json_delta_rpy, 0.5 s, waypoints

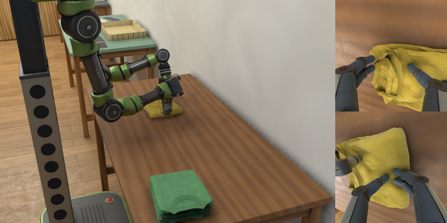R 483 44 24, 0 34 -94, -1 -94 -34, 6, tips 0 -12 145, 12 11 147, -12 11 146. L 525 165 37, 0 20 -98, 1 -98 -20, 70, tips 0 44 145, 12 -43 147, -12 -43 146. Base. Camera -49 -1675 876, 27 86 -43, 95 -31 -3

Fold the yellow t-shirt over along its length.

{"right": {"position": {"x": -0.1, "y": 0.1, "z": -1.0}, "grip": 0.06, "thumb": {"thumb_x": 0.0, "thumb_y": -0.2, "thumb_z": 0.1}, "index": {"index_x": 0.0, "index_y": 2.4, "index_z": 0.6}, "middle": {"middle_x": 0.0, "middle_y": 1.1, "middle_z": 0.8}}, "left": {"position": {"x": 0.4, "y": 19.2, "z": -2.9}, "rotation": {"roll": 0.1, "pitch": 0.0, "yaw": 0.0}, "grip": 0.56, "thumb": {"thumb_x": 0.0, "thumb_y": -0.3, "thumb_z": 1.0}, "index": {"index_x": 0.0, "index_y": -0.8, "index_z": -0.2}, "middle": {"middle_x": 0.0, "middle_y": 0.0, "middle_z": -0.1}}, "base": {"forward": 0.1, "left": 0.2, "turn_left": 0.0}}
